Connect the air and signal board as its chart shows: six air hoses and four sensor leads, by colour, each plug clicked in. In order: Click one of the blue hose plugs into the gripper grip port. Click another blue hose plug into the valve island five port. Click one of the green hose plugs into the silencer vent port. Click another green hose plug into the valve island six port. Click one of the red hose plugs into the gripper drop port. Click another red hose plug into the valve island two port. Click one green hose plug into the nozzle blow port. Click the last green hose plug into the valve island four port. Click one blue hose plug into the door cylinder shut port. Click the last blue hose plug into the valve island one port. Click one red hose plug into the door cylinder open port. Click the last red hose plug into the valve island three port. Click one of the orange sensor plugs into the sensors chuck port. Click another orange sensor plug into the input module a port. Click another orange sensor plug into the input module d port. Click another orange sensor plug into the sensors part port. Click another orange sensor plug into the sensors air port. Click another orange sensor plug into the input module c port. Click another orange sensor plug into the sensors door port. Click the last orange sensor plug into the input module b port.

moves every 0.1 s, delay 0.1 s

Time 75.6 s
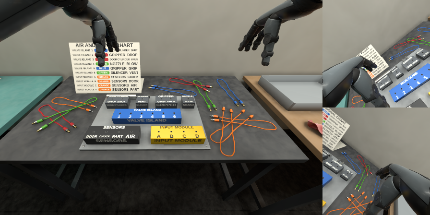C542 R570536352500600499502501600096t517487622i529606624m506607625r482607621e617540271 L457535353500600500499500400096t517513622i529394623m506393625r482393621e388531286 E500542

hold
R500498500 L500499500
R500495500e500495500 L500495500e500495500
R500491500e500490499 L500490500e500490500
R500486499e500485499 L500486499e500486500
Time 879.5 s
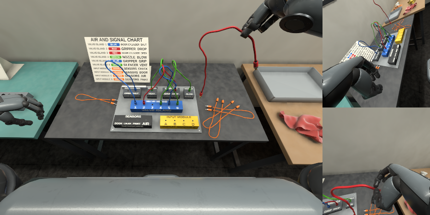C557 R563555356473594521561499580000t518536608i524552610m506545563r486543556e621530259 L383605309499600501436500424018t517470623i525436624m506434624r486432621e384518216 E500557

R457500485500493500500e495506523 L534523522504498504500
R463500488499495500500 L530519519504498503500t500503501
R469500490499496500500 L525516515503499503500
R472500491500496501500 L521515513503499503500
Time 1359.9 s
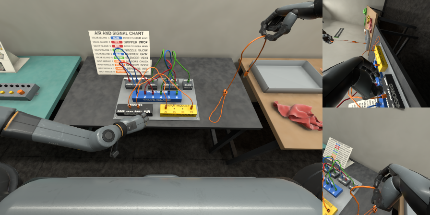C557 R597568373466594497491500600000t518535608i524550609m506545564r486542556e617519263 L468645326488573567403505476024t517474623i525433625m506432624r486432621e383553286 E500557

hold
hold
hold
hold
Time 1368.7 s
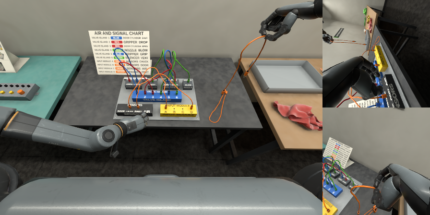C557 R597568373466594497491500600000t518535608i524550609m506545564r486542556e617519263 L468645326488573567403505476024t517474623i525433625m506432624r486432621e383553286 E500557

hold
hold
hold
hold
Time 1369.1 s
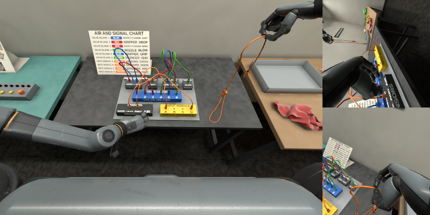C557 R597568373466594497491500600000t518535608i524550609m506545564r486542556e617519263 L468645326488573567403505476024t517474623i525433625m506432624r486432621e383553286 E500557

hold
hold
hold
hold
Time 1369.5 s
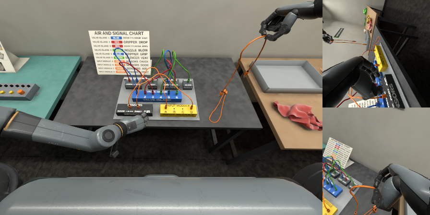C557 R597568373466594497491500600000t518535608i524550609m506545564r486542556e617519263 L468645326488573567403505476024t517474623i525433625m506432624r486432621e383553286 E500557

hold
hold
hold
hold
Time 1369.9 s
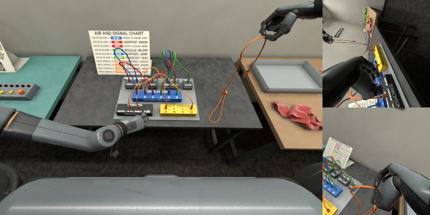C557 R597568373466594497491500600000t518535608i524550609m506545564r486542556e617519263 L468645326488573567403505476024t517474623i525433625m506432624r486432621e383553286 E500557

hold
hold
hold
hold
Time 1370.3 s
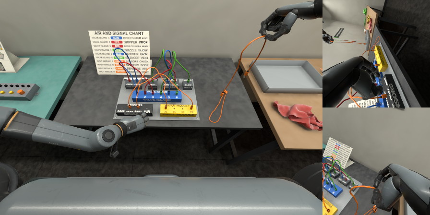C557 R597568373466594497491500600000t518535608i524550609m506545564r486542556e617519263 L468645326488573567403505476024t517474623i525433625m506432624r486432621e383553286 E500557

hold
hold
hold
hold
